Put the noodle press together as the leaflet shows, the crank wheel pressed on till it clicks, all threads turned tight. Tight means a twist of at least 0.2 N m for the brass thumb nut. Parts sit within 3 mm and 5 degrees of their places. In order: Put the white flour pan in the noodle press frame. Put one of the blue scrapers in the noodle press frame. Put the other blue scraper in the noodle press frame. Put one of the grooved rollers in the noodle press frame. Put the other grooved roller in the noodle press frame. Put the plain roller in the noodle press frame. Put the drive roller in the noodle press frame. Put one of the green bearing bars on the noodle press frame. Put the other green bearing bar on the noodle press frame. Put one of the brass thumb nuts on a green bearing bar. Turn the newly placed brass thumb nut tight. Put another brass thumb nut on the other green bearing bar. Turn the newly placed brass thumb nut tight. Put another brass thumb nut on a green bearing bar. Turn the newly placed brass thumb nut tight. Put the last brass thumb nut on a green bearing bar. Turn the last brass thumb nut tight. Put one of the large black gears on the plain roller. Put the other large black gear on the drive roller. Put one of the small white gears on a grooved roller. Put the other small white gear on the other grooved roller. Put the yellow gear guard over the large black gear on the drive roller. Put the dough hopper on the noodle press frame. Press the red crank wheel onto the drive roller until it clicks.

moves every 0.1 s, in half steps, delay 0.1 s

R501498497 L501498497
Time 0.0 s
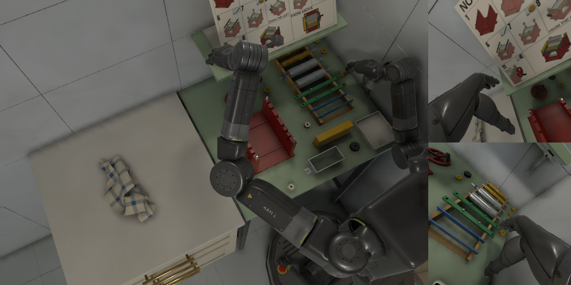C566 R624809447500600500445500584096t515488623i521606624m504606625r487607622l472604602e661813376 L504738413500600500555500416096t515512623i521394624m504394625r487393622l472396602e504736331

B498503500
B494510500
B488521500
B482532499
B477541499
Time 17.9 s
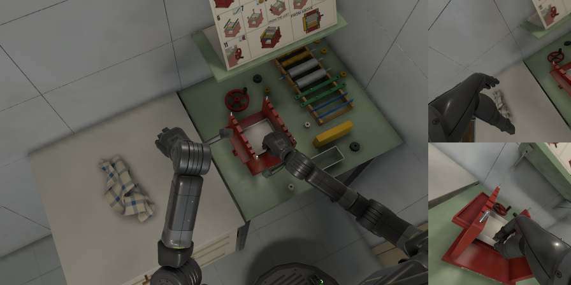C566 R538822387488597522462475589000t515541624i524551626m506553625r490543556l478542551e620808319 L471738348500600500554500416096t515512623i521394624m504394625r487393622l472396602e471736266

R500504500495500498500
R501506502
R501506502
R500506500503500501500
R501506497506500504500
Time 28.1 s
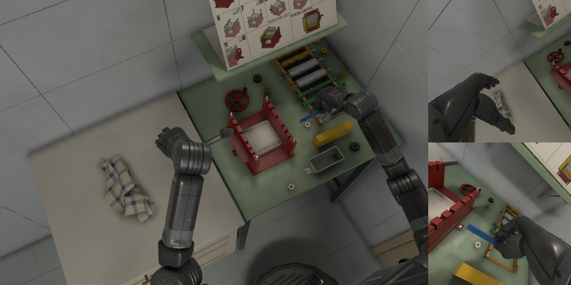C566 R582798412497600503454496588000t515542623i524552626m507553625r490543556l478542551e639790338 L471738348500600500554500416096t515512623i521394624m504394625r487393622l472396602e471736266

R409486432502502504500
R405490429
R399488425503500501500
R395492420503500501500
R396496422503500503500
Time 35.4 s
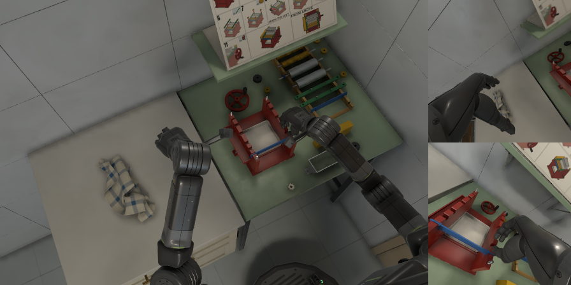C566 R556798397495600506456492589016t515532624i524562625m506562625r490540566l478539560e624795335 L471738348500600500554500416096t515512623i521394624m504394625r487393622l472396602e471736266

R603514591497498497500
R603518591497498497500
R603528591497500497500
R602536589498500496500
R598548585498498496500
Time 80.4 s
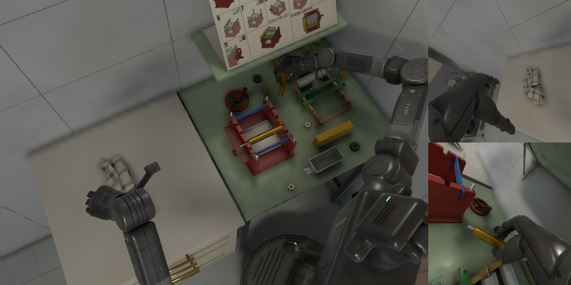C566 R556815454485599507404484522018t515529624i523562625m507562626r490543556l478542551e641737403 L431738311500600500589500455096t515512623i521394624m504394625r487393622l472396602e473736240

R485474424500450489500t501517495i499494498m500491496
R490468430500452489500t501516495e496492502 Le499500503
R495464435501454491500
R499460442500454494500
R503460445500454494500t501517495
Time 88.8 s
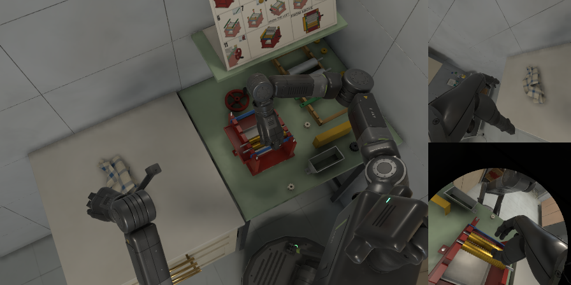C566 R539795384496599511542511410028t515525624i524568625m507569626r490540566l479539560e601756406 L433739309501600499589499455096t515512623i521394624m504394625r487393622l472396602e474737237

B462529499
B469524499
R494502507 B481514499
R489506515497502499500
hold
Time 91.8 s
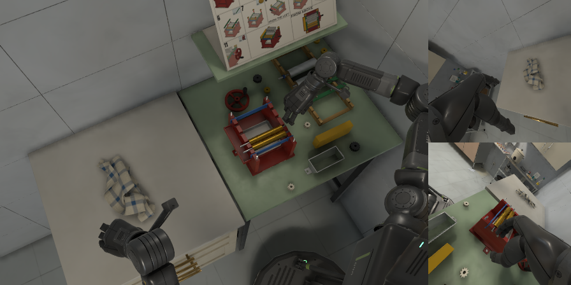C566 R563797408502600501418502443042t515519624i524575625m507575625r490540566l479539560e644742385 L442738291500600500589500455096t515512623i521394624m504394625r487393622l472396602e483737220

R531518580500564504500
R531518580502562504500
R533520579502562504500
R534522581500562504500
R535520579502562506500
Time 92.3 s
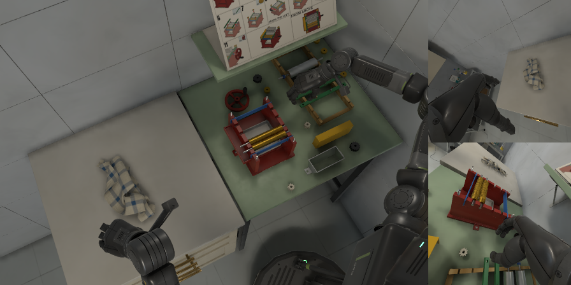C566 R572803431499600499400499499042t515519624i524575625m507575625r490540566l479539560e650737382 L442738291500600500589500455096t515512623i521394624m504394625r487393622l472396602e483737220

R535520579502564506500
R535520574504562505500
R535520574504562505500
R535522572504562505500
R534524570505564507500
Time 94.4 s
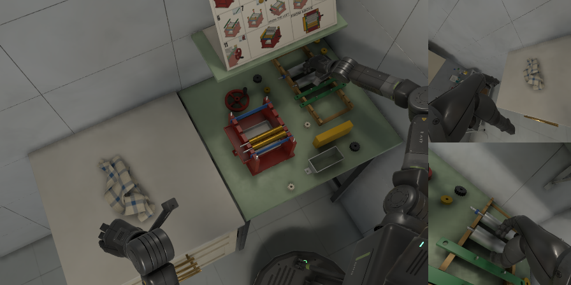C566 R586824466495599509453490588042t515519624i524575625m507575625r490540566l479539560e645747384 L442738291500600500589500455096t515512623i521394624m504394625r487393622l472396602e483737220

R501514497
Rm499503501
hold
Rt500499500m499504501
Rt500498500m500505501
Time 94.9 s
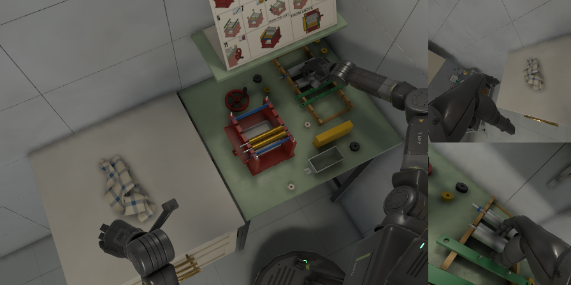C566 R586827466495599509453489588040t515520624i524575625m506573625r490540566l479539560e644748384 L442738290500600500589500455096t515512623i521394624m504394625r487393622l472396602e483737220

Rt500505500i500495500m500497501
hold
Ri500495500m500501500
Rt500504500i500495500
Rt501518495i499492498m500492497r500500498l500500499
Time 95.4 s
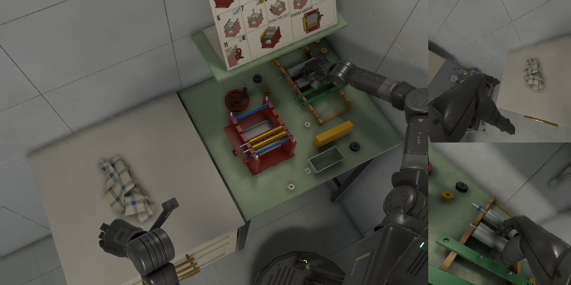C566 R586827466495599509453490588033t515523624i524571625m506570625r490540566l479539560e644748384 L442738291500600500589500455096t515512623i521394624m504394625r487393622l472396602e483737220

Rt504535487i497483495m499482494r500500497l500500497
Rt506545478i497476492m499476490
Rt505542480i497478492m499477490r500500497l501500497
R501490497t505541481m499478491r500500497
R501484497t504536485i497481494m499481493r500500497l501501498
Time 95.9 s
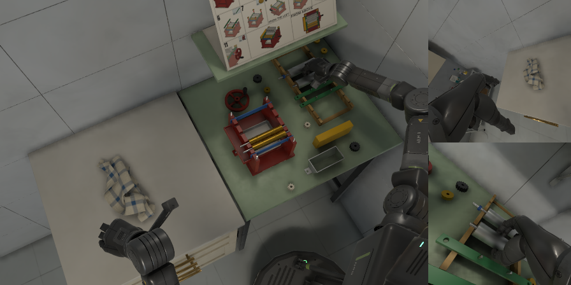C566 R586828466495599509453490588028t515526624i524569625m507569625r490540563l479539557e644748384 L442738291500600500589500455096t515512623i521394624m504394625r487393622l472396602e483737220

R499478498t503531488i499484495m499483494r500500497l500500498
R498474496t502524492i499487497m499487496l500500498
R500476496t502518495i499490498m500490497r500501497l500500498
R502480495t501514497i499493499m500492498l500501498
Rt501510498i499494499m500493498r500501498
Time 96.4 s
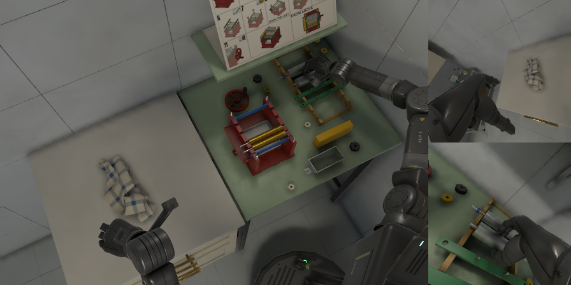C566 R586825466495599509453490588029t515526624i524570625m506570626r490540559l479540553e645746384 L442738291500600500589500455096t515512623i521394624m504394625r487393622l472396602e483737220

Rt500510498i500495499m500494498l500501499
Rt501512497m500493498r499501499l500501499
Rt501516496i499494498m500492497
Rt501518495i499493498m499491497r500501499
Rt501519495i499492498m499490497r500501499
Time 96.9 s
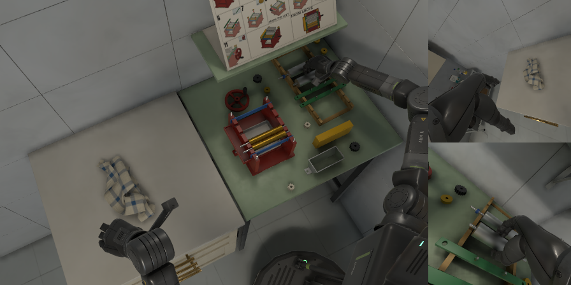C566 R586824466495599509453490588030t515524625i524569625m507569626r490542557l478541551e645746384 L442738291500600500589500455096t515512623i521394624m504394625r487393622l472396602e483737220

Rt502523493i499490497m499488496
Rt502525492i499489497
R500486494499494498500t502524492
R499476492497488499500
R495464487497480497500
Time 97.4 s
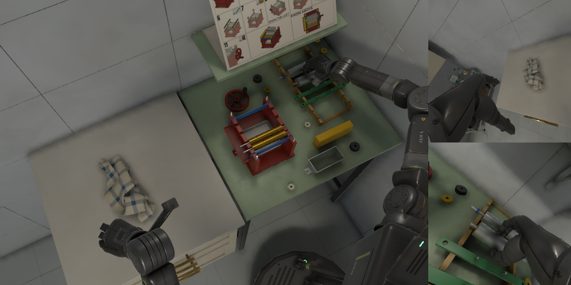C566 R586824466496600509452490587029t515525624i524569625m506569626r490543556l478541551e645746384 L442738291500600500589500455096t515512623i521394624m504394625r487393622l472396602e483737220

R492458482494474496500
R487454473494466496500
R484452468491460495500
R479452459492454492500
R475452456492452492500
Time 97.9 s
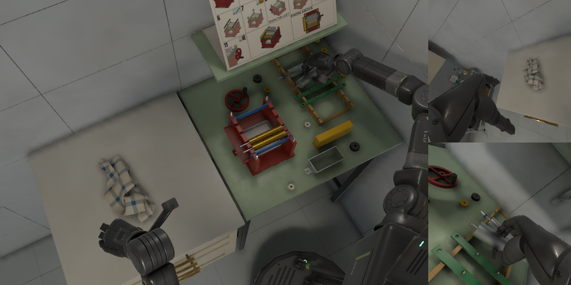C566 R584815461498600503433496574029t515525624i524569625m506569626r490543556l478541551e647742384 L442738291500600500589500455096t515512623i521394624m504394625r487393622l472396602e483737220

R472458453492450490500
R470460450492448490500
R468464449494446490500
R468466450495448489500
R468466450495450489500e473514509
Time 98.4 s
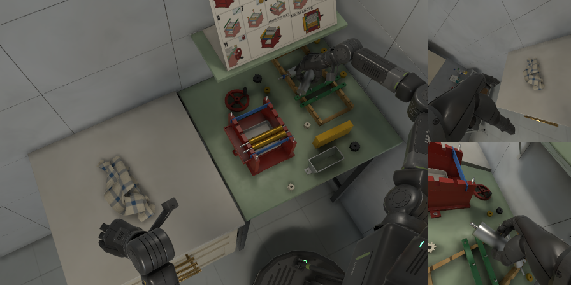C566 R576805449507600497406508534029t515525624i524569625m506569626r490543556l478541551e644744385 L442738291500600500589500455096t515512623i521394624m504394625r487393622l472396602e483737220

R467468451497448488500e467514509
R465468452498448490500e462514512
R465472452499448487500
R464472455500448489500t501523493m500487495
R464474456500448489500
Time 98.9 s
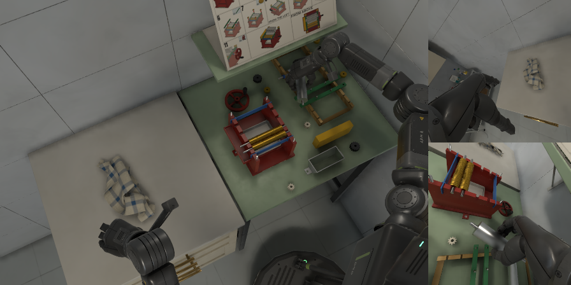C566 R569799439517599500402517495029t515525624i524569625m506569626r490543556l478541551e637746387 L442738291500600500589500455096t515512623i521394624m504394625r487393622l472396602e483737220

R465476458500450489500
R463476459502450490500
R461476460502448490500
R461478460503448492500
R462482462505448491500
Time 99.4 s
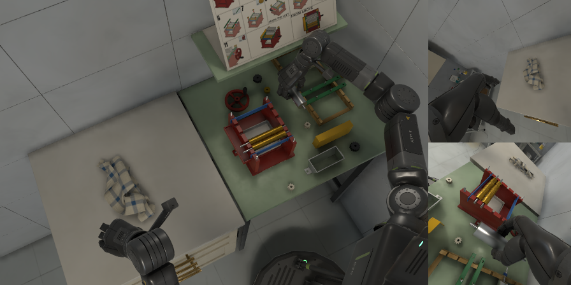C566 R560795430523597510415525454029t515525624i524569625m507569626r490543556l478541551e625750389 L442738291500600500589500455096t515512623i521394624m504394625r487393622l472396602e483737220

R463484463506450493500
R464484465506450493500
R465486467506452493500
R466488471507454495500
R464488472507456497500e461494499
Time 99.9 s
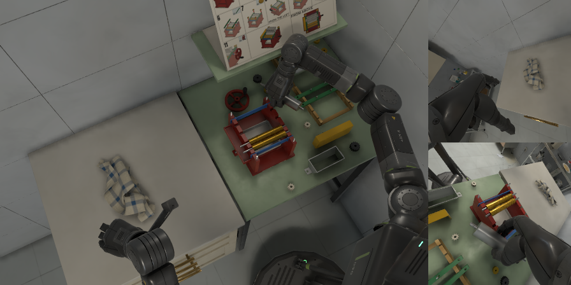C566 R550792422521594526447533422029t515526624i524569625m507569626r490543556l478541551e611751389 L442738291500600500589500455096t515512623i521394624m504394625r487393622l472396602e483737220

R462490471507452497500
R459490469507450497500
R457492470508448499500
R458496472509448501500
R461498473509448501500
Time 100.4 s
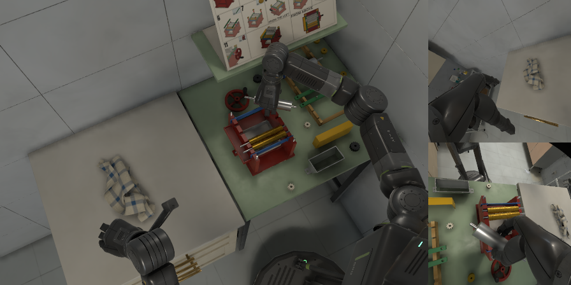C566 R539791416509592539484540410029t515526624i524569625m507569626r490543556l478541551e602751388 L442738291500600500589500455096t515512623i521394624m504394625r487393622l472396602e483737220

R464502476510450502500
R467506479508452503500
R471510482506454504500
R477514486506460504500
R482514488506464504500
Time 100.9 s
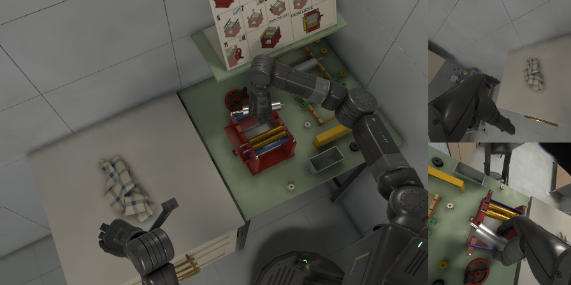C566 R530792412491589544518545413029t515526624i524569625m507569626r490543556l478541551e597751387 L442738291500600500589500455096t515512623i521394624m504394625r487393622l472396602e483737220

R487514490504470505500
R491514493503476503500
R496510495503484503500
R498506494503490503500
R500500496501494502500
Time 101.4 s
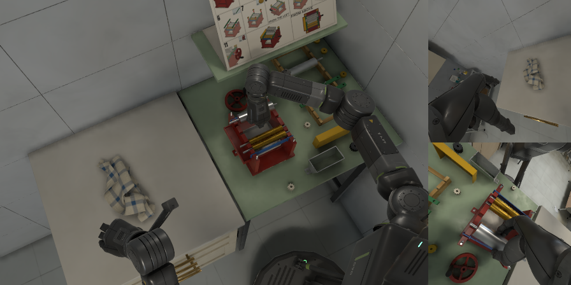C566 R526797411478587544537549421029t515526624i524569625m507569626r490543556l478541551e596753387 L442738291500600500589500455096t515512623i521394624m504394625r487393622l472396602e483737220

R501498497
hold
hold
Rt502522494
hold
hold
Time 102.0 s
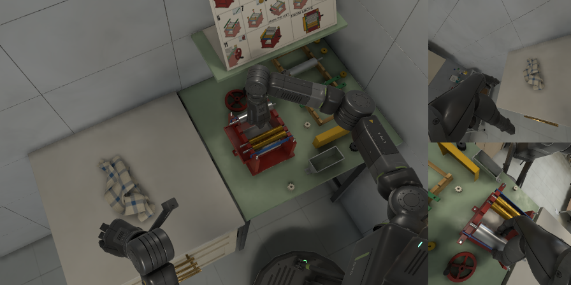C566 R526798411476587544538550422029t515525624i524569625m507569626r490543556l478541551e597754387 L442738291500600500589500455096t515512623i521394624m504394625r487393622l472396602e483737220

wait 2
R503494497499500503500t502521494i499490498
R503496497499498503500
R503502497499498503500
R503508497t501519494m499488495
R503512497t501519495i498491498
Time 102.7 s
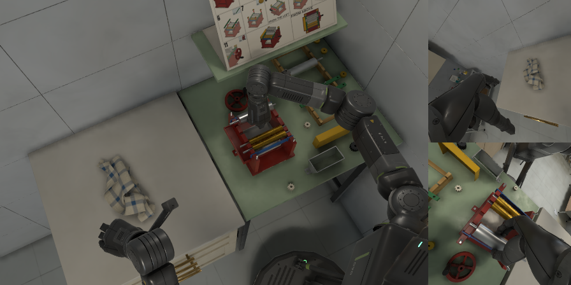C566 R526798411474587543538550422029t515525624i524569625m507569626r490543556l478541551e598754387 L442738291500600500589500455096t515512623i521394624m504394625r487393622l472396602e483737220

R503512497t501518495
R503512497t501520494i499490497
R501512497t501521494i499489497m500487495
R501512497t502522493i499488497e502498499
R500510496t502523493m500486495
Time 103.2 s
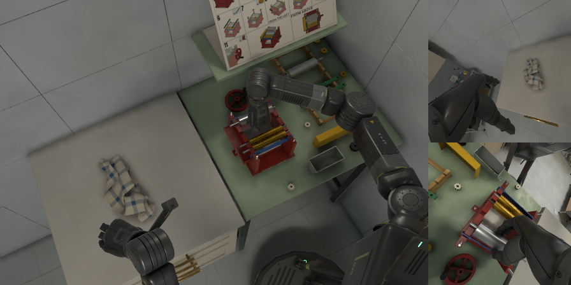C566 R526803411474587543538550422029t515525624i524569625m506569625r490543556l478541551e598756387 L442738291500600500589500455096t515512623i521394624m504394625r487393622l472396602e483737220

hold
R502498495
hold
Rt501523493
hold
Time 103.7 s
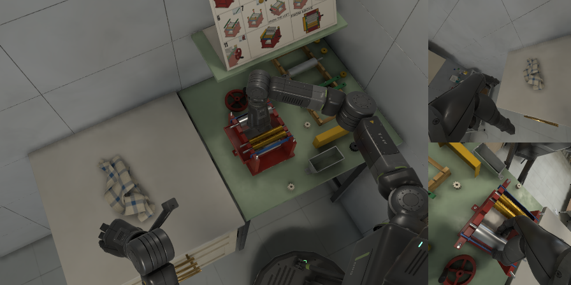C566 R526805411474587543538550422029t515525624i524569625m507569625r490543556l478541551e599755387 L442738291500600500589500455096t515512623i521394624m504394625r487393622l472396602e483737220

hold
R501498497t501511498i499494499m499493498
Rt501500500i500500501m500499500
Rt500499500i500501500m500501500
Rt500499500i500501500m500501500
Rt500498500i500501499m500501499
Rt500497500i500501499m500500499
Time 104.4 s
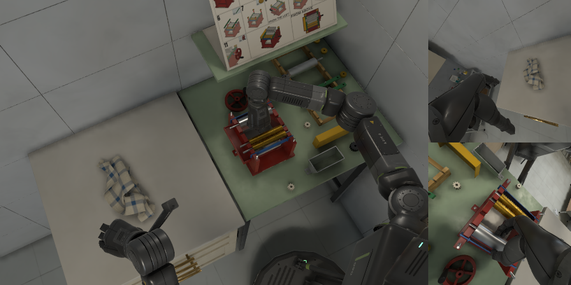C566 R527805411474587543538550422034t515524624i524573626m507573626r490543556l478541551e599755387 L442738291500600500589500455096t515512623i521394624m504394625r487393622l472396602e483737220

Rt500494500i500503499m500503499r500500503l500500502
Rt500494500i499503500r500499504l500499503
Rr500498507l501498506
Rt500499500i499500500
Ri500499500r500500503l500500503
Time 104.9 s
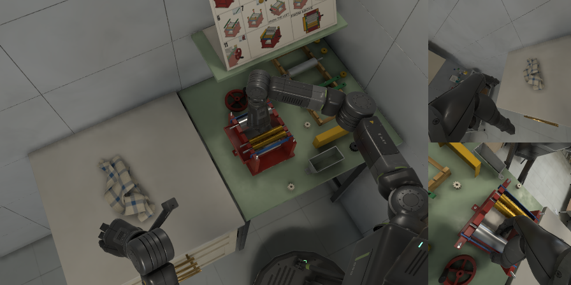C566 R526805411474587543538550422044t515517624i524577625m507576625r490541562l479540556e598755387 L442738291500600500589500455096t515512623i521394624m504394625r487393622l472396602e483737220

Rt500501500m499500500r500500502l500500502
Rr500500502l500500502
hold
Rr500500501
hold
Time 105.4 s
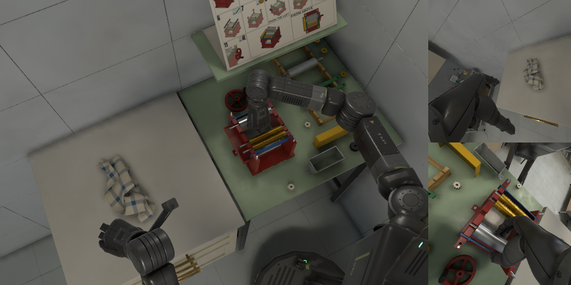C566 R526805411474587543538550422043t515518624i524576625m506576625r490541565l478540559e598755387 L442738291500600500589500455096t515512623i521394624m504394625r487393622l472396602e483737220

hold
Rm500500499
hold
hold
Rm501500500
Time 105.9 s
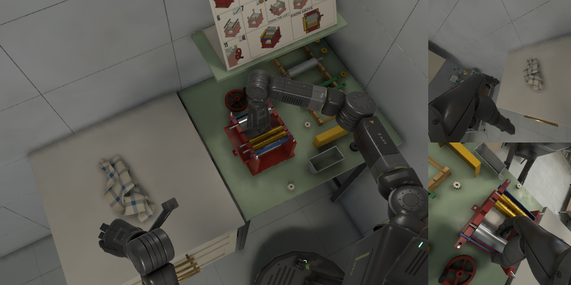C566 R526805411474587543538550422042t515518624i524576625m506575625r490541565l478540559e598755387 L442738291500600500589500455096t515512623i521394624m504394625r487393622l472396602e483737220

hold
Rm501500501
hold
R503494497
R505484491
R507474486m499500500
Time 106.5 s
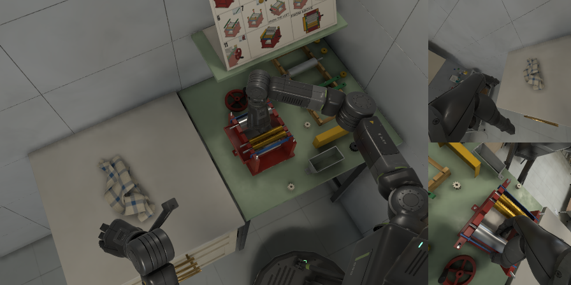C566 R526805411474587543538550422042t515518624i524576625m507575626r490541565l478540559e598755387 L442738291500600500589500455096t515512623i521394624m504394625r487393622l472396602e483737220

R508470484
R509472485
R506482489
R504490494
hold
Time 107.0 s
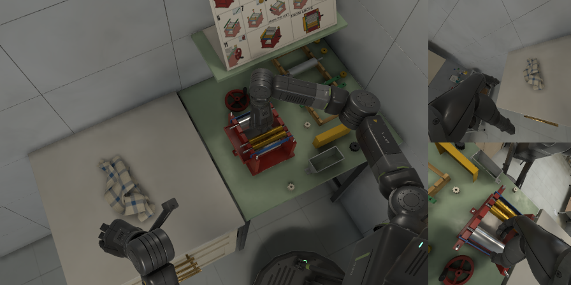C566 R528799408474587543538550422042t515518624i524576625m506575626r490541565l478540559e601754388 L442738291500600500589500455096t515512623i521394624m504394625r487393622l472396602e483737220

hold
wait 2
Re499486503
Re502470506
Re500464506
Re504460505
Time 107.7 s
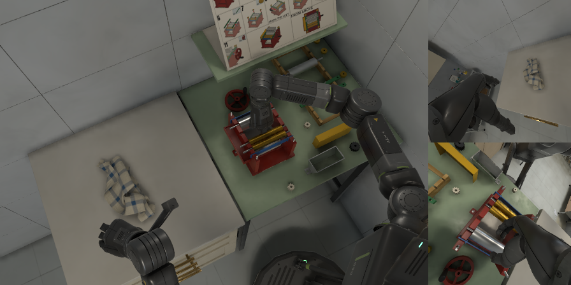C566 R528799408474587543538550422042t515518624i524576625m506575626r490541565l478540559e601751388 L442738291500600500589500455096t515512623i521394624m504394625r487393622l472396602e483737220

Re502462504
R501496497e499464503
Re496468502
Re498464501
Re498466501
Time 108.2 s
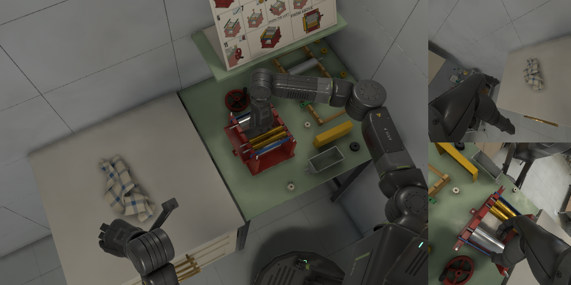C566 R528799408474587543538550422042t515518624i524576625m506575626r490541565l478540559e602742389 L442738291500600500589500455096t515512623i521394624m504394625r487393622l472396602e483737220

hold
hold
hold
hold
R508482499497520499500
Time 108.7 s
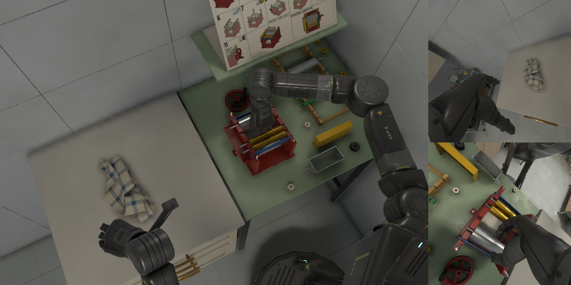C566 R528799408474587543538550422042t515518624i524576625m506575626r490541565l478540559e602738389 L442738291500600500589500455096t515512623i521394624m504394625r487393622l472396602e483737220

R519468503492540497500
R532464508488556496500
R540476513486562497500
R547488519486564497500
R549496523487564499500e539502505
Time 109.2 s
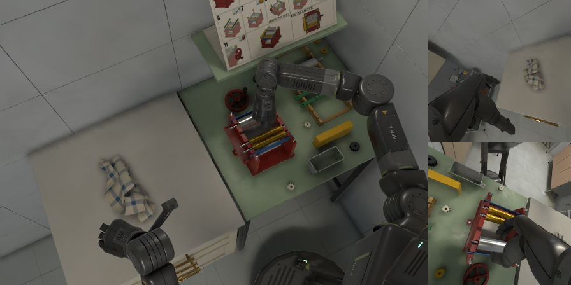C566 R535794410493591542506542409042t515518624i524576625m506575626r490541565l478540559e605737390 L442738291500600500589500455096t515512623i521394624m504394625r487393622l472396602e483737220

R549500525486564502500e545502503
R550504527486562504500e547502504
R548506527488558503500
R545506529489556505500
R539506531490554506500
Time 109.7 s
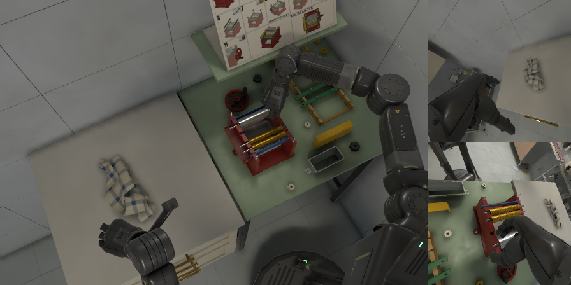C566 R548795417511595529458531415042t515518624i524576625m506575626r490541565l478540559e616738390 L442738291500600500589500455096t515512623i521394624m504394625r487393622l472396602e483737220

R538508534490554506500
R539508536490554508500
R541508541491558510500
R541510546491560510500
R541510550494564511500
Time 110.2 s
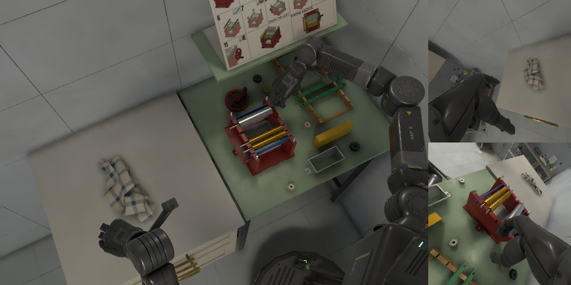C566 R557798426515598514421520443042t515518624i524576625m506575626r490541565l478540559e627740389 L442738291500600500589500455096t515512623i521394624m504394625r487393622l472396602e483737220

R539512553495564513500
R539512557495564513500
R538512560497564514500
R537514563499564513500
R537514567502564514500
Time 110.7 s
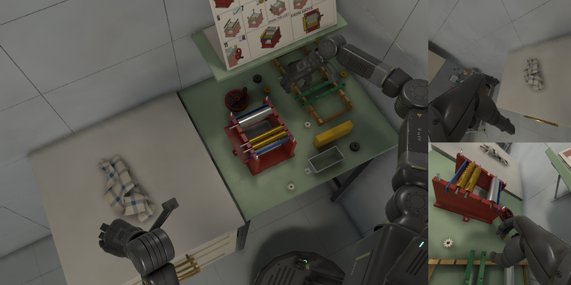C566 R567802441508600503401509493042t515518624i524576625m506575626r490541565l478540559e636741387 L442738291500600500589500455096t515512623i521394624m504394625r487393622l472396602e483737220

R536516570502564514500
R533516573504564514500
R532516576504564516500
R528520577508564514500
R527524575510564513500
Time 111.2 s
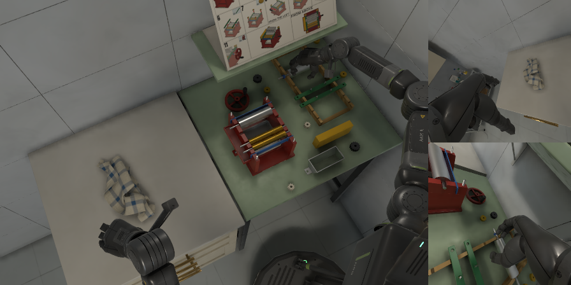C566 R574807459497600502411496546042t515518624i524576625m506575626r490541565l478540559e640742386 L442738291500600500589500455096t515512623i521394624m504394625r487393622l472396602e483737220

R522530573509564511500e477504507
R520538568511562511500
R512542556510556509500
R507544536509546505500
R501528519506528504500
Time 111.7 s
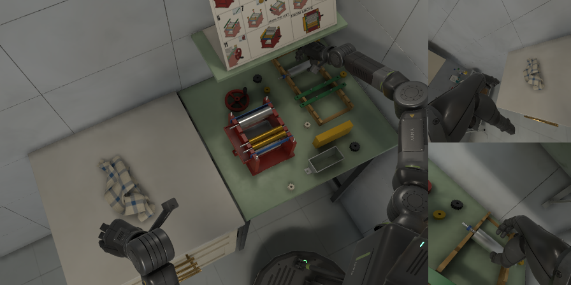C566 R579816476491599512446485583042t515518624i524576625m506575626r490541565l478540559e635744388 L442738291500600500589500455096t515512623i521394624m504394625r487393622l472396602e483737220

R500510504
R501500497502502499500
hold
hold
R500496496
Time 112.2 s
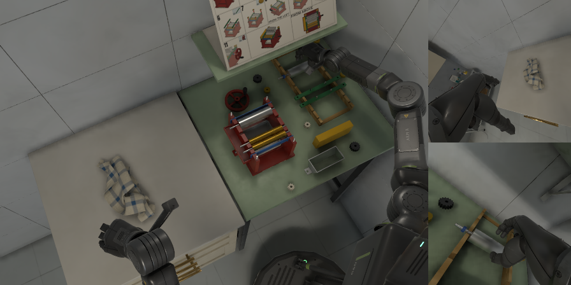C566 R579819478492598515454483587042t515518624i524576625m506575626r490541565l478540559e632745388 L442738291500600500589500455096t515512623i521394624m504394625r487393622l472396602e483737220

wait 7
R500506496
R500516496
R499524498
R499524498
R499524498
